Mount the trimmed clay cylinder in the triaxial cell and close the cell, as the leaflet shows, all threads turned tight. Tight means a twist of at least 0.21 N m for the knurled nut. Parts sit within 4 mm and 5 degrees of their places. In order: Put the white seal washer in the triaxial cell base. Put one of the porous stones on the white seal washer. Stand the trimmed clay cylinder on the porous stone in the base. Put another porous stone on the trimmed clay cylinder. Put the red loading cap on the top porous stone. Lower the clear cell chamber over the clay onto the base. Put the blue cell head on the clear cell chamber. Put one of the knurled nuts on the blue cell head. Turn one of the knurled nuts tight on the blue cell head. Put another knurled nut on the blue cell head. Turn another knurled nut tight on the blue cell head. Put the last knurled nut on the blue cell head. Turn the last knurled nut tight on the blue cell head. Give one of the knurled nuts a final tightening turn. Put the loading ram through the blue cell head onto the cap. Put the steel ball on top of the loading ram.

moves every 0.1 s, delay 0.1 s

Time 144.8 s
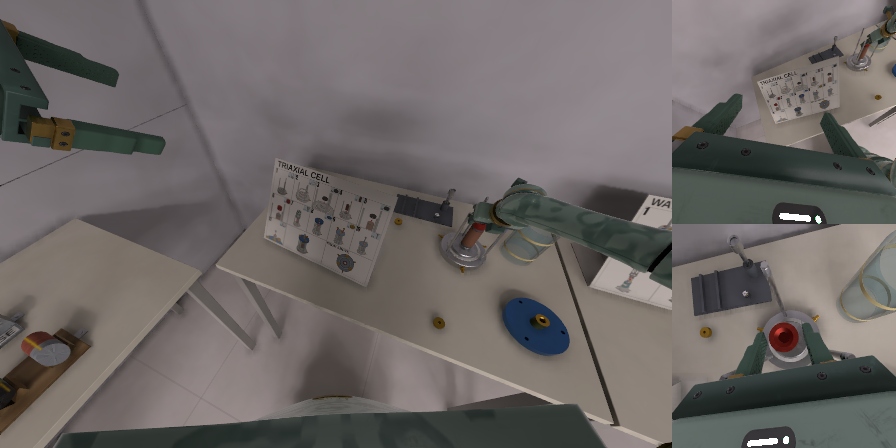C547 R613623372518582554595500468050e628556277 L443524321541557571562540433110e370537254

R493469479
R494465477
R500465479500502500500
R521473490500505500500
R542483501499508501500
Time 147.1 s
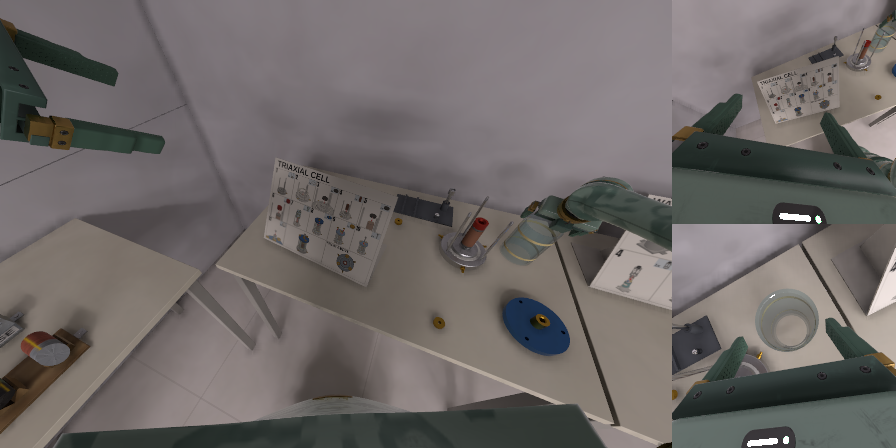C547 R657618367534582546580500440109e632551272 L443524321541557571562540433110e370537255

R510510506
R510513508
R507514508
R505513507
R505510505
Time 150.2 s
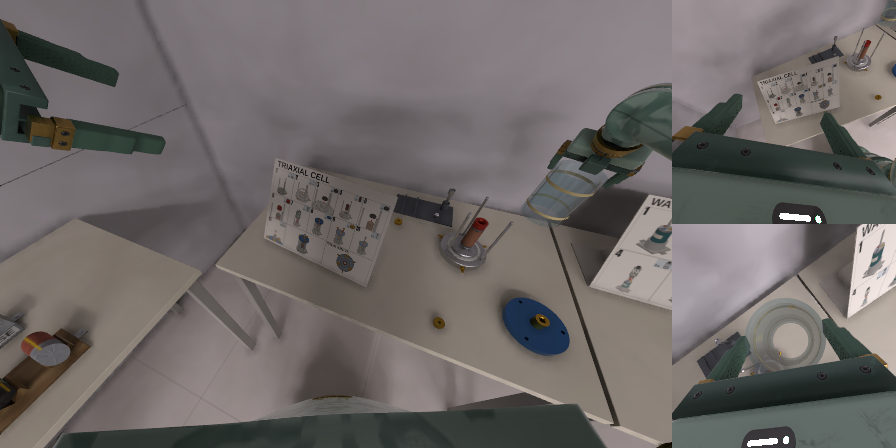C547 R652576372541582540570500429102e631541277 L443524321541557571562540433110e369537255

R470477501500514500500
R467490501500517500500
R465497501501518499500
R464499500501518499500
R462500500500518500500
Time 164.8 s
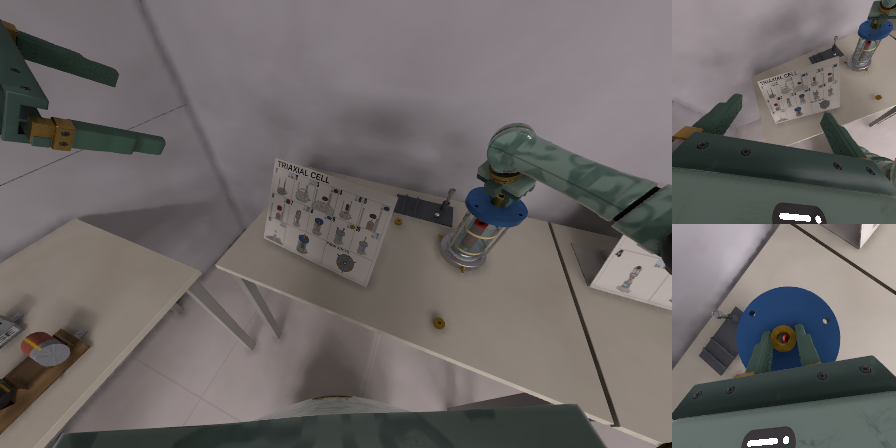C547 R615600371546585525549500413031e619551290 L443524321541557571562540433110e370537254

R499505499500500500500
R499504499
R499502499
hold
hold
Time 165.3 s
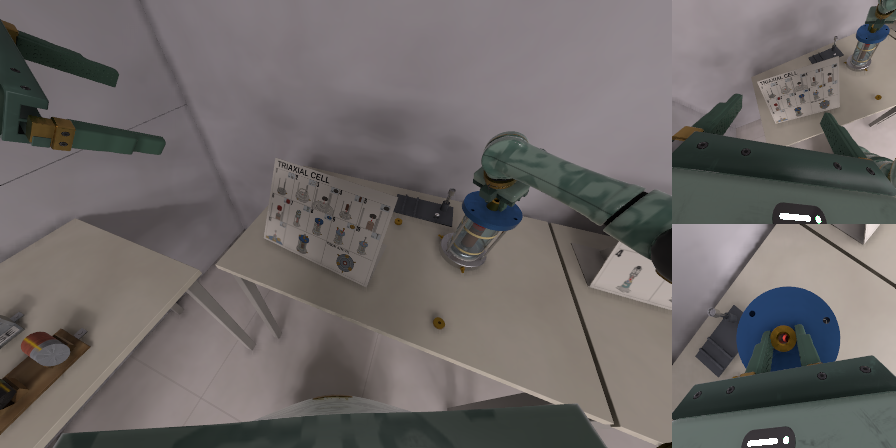C547 R614604371546585525549500413031e617553290 L443524321541557571562540432110e369537254

R499496499
hold
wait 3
R499501498
R499506498
R499508499500501500500
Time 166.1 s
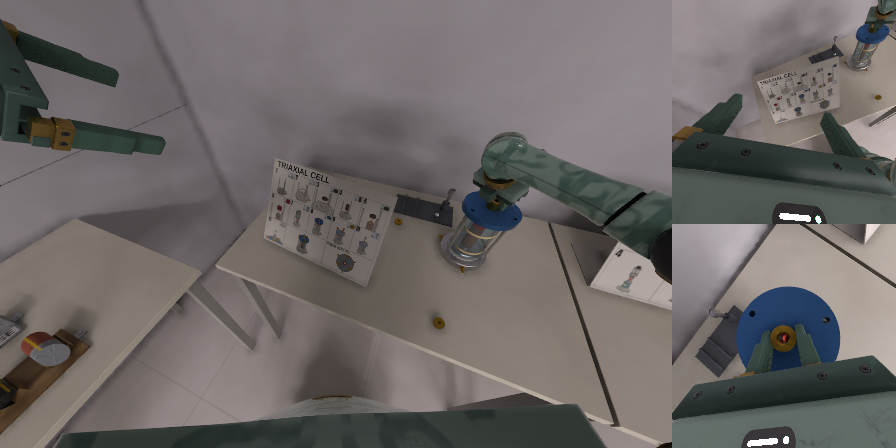C547 R614605372546585525549500413031e617554290 L443524321541557571562540433110e369537254

R499508499
R499510499
R500510499
R501509498
hold
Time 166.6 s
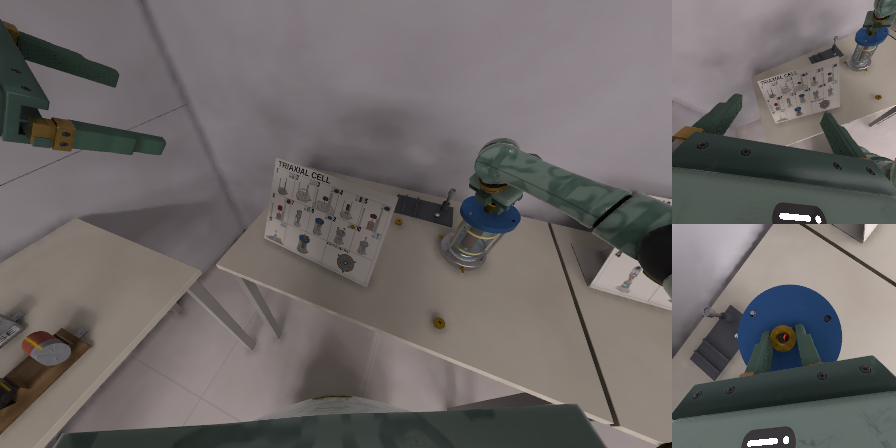C547 R614608372547585524547498412031e616555292 L443524321541557571562540433110e370537255

hold
hold
R500498499500499499517
hold
hold
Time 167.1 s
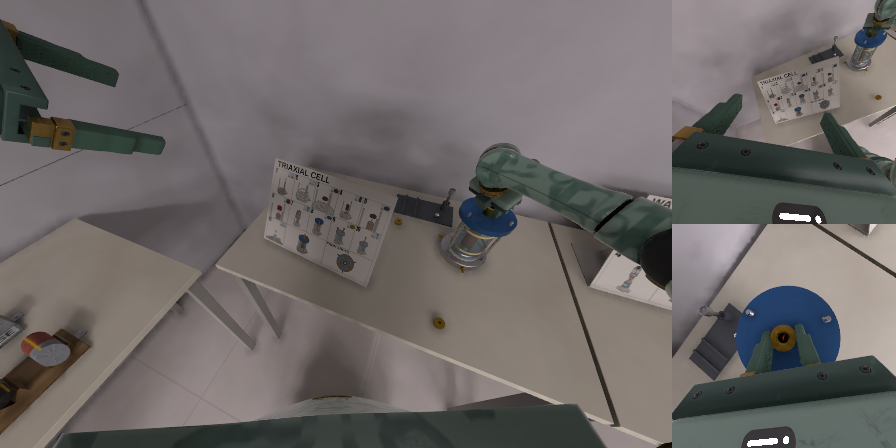C547 R614610372546585525547500412033e617556291 L443524321541557571562540433110e370537254

hold
hold
hold
hold
hold
hold
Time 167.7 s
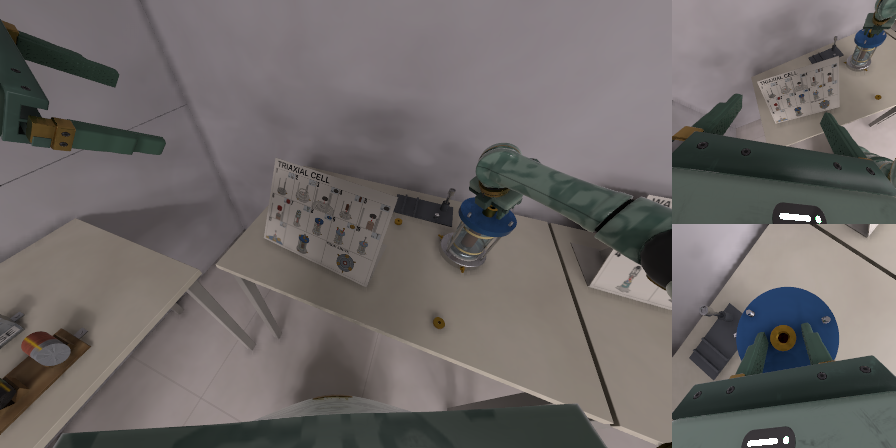C547 R614610372546585525548500412048e617556291 L443524321541557571562540433110e370537255

R500500500
hold
R500500500
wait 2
R496493498
R491484495
R484476488499497502500
R477475480497493504500
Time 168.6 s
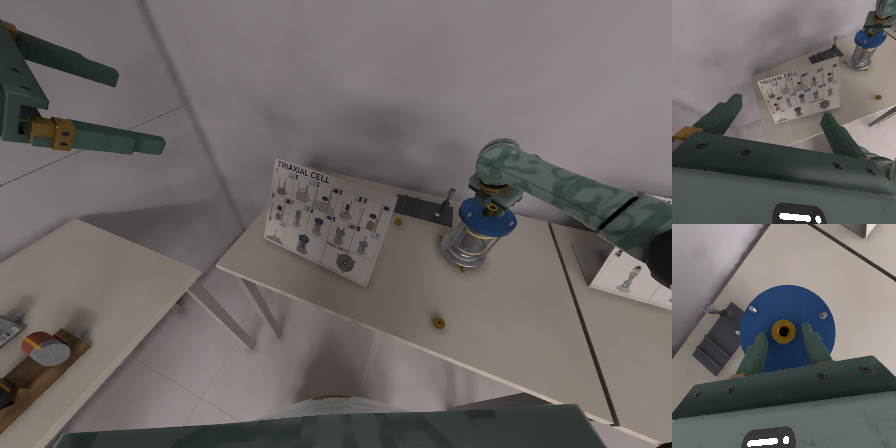C547 R611606370545585525549500413048e617555290 L443524321541557571562540433110e370537254

R473492467492482508500
R470511455488473512500
R469519449487471513500
R469520447487473512504
R470521447488476510500
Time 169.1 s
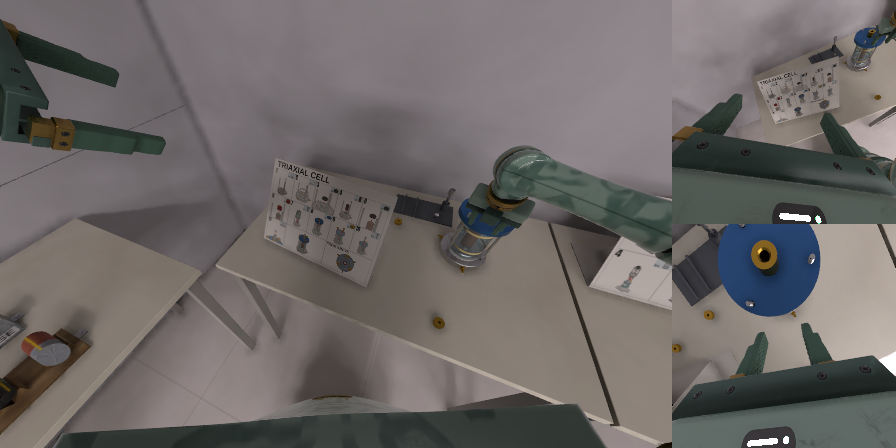C547 R598605351523594525577498436048e628552279 L443524321541557571562540432110e369537255

R471524448489480508500
R474531452490484506500e506502487
R478540459491486504500
R483547466493488503500
R486551471494490502500
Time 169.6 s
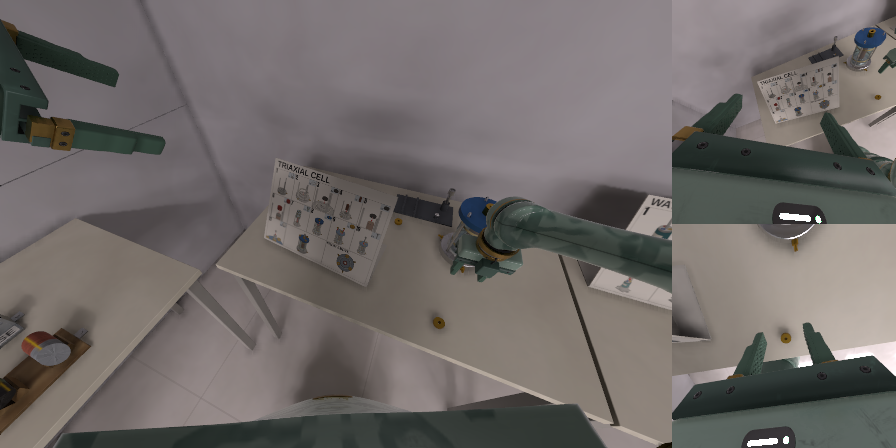C547 R582624323504599510595499470052e633554270 L443524321541557571562540433110e370537255

R487552473494491502500
R488550475495492502500
R491540480497493501500
R493528486498495501500
R496516491498497501500
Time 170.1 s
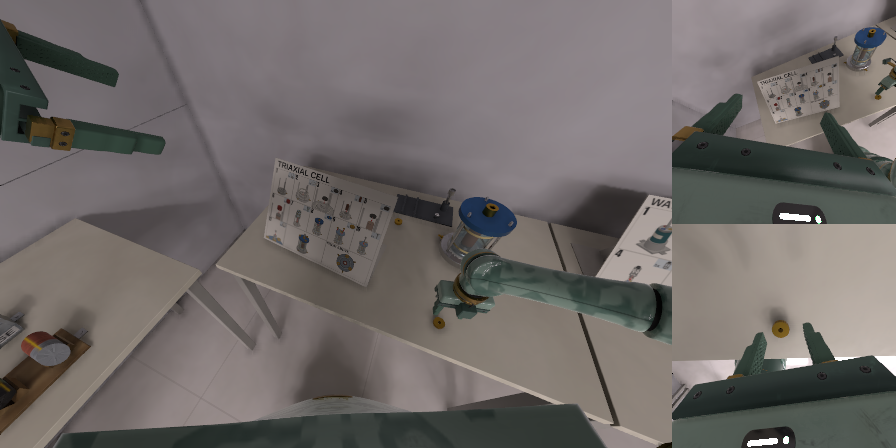C547 R576650310501600501599500485052e629565269 L443524321541557571562540433110e370537255

R498508496
R499503498500499500500
hold
hold
hold
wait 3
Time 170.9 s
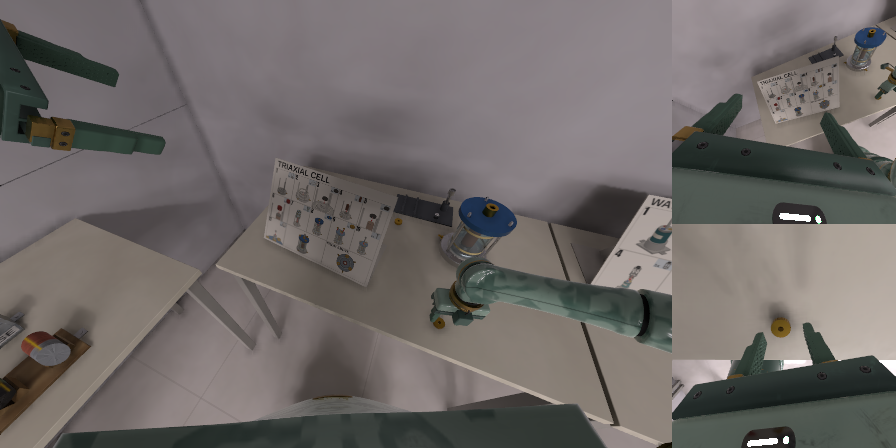C547 R576654309500600500599500488052e628568269 L443524321541557571562540433110e370537255

R498506500
R496513500
R497515500
R498512500
R500508499
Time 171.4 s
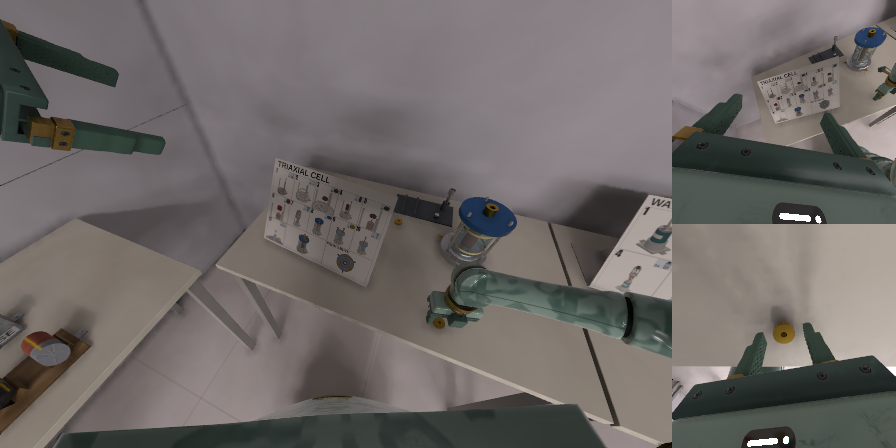C547 R574659309500600500599500487052e626570269 L443524321541557571562540433110e370537255

R500505499
R500502500
hold
R500500500500500500460
R500500500500500500460
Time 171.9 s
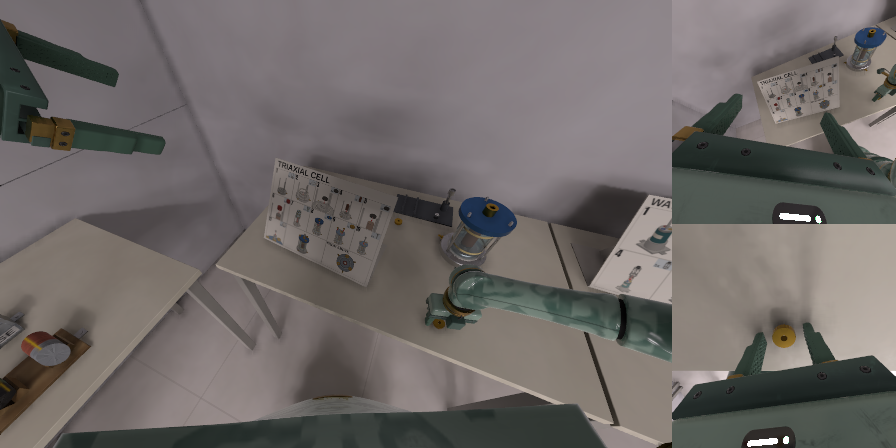C547 R574661309500600500599500487052e625572270 L443524321541557571562540433110e370537255

R500499500500500500460
hold
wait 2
R500487500
R501473502
R504461509500499500500
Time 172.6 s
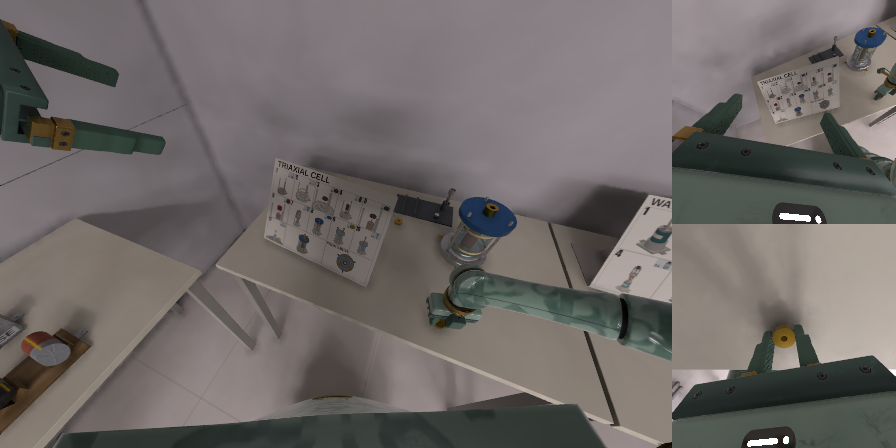C547 R574660309500600500599500487029e626570269 L443524321541557571562540433110e370537255

R507452516500498500500
R509447519499497500500
R509446521499496500500
R510447524499496500500
R512450527500495500500
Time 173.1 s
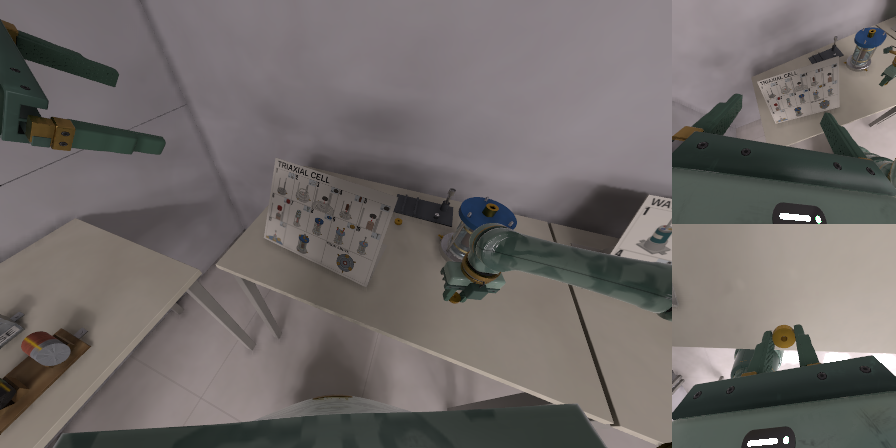C547 R578632317500600500600500492029e631558270 L443524321541557571562540433110e370537255

R516457535500492500500
R520465543499490500500
R521471547500489500500
R522474549501489500500
R523479549501489499500
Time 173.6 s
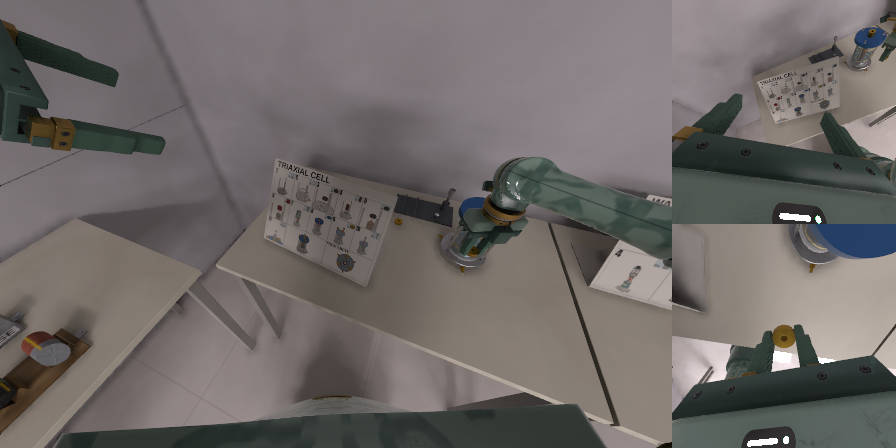C547 R587610338499600499600501508029e628552278 L443524321541557571562540433110e370537255

R522486548501490499500
R518493540501493499500
R514498529501496499500
R509500517501497499500
R505501508
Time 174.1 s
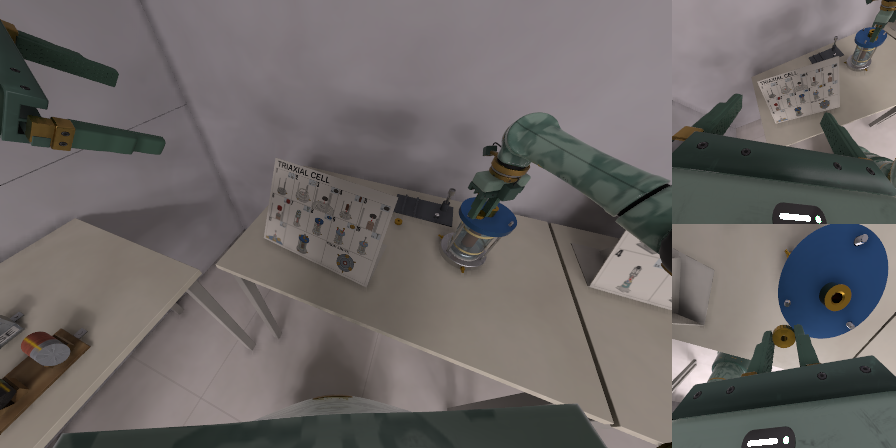C547 R597603361499600499597501524029e618551291 L443524321541557571562540433110e370537254

R502500503
hold
hold
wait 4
R499504507
R498509514
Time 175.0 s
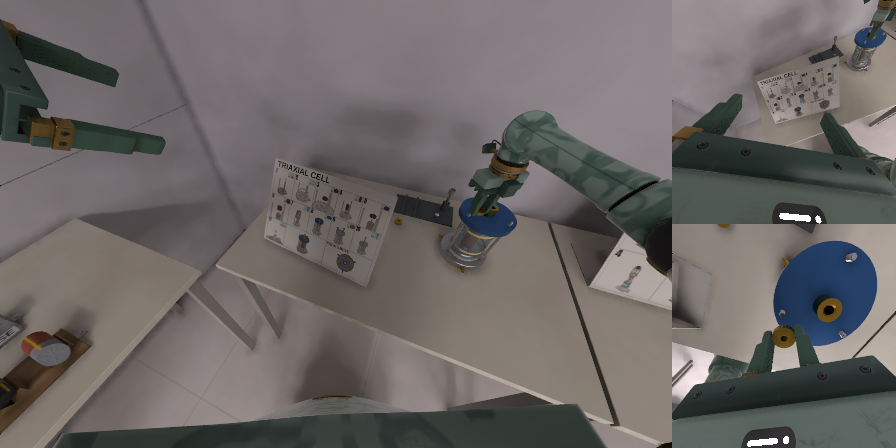C547 R598604363500600500597500525029e616552293 L443524321541557571562540433110e370537255

R497510512
R498509507
R500508502
R501507499
R500506499
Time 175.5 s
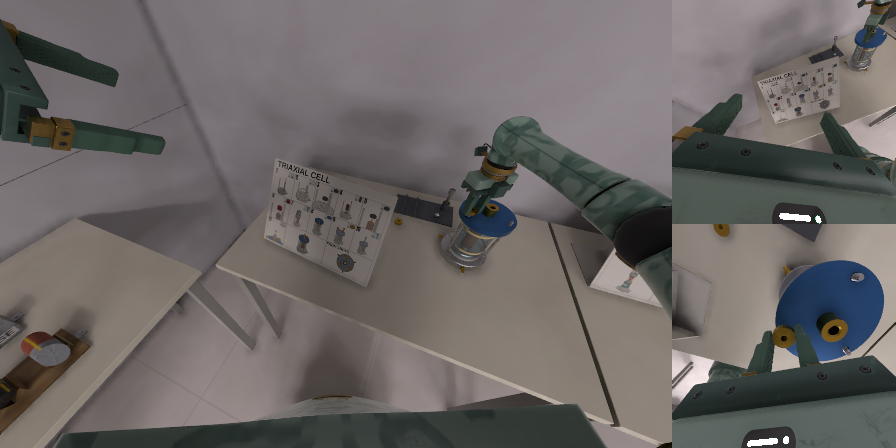C547 R598609368500600500597500525029e611554297 L443524321541557571562540433110e370537255

R500504500
R500503500
hold
hold
R500503500500525500500e501497500
